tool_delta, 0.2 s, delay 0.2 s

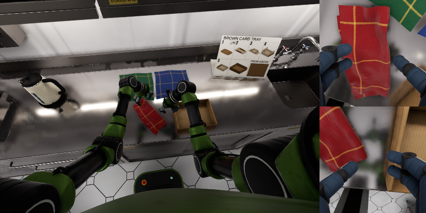R 58 801 412, -2 100 6, 95 0 30, 40, tips 0 -29 145, 12 28 146, -12 28 147. L -102 825 501, 0 100 0, 86 0 51, 57, tips 0 38 145, 12 -37 146, -12 -37 146. Base. Camera 928, 0 88 48, 100 0 0

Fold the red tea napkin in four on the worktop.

R491530488498505514501t500500500i500501500m500500500 L488496503499500533501t500500500i500500500m500500500 B500500500
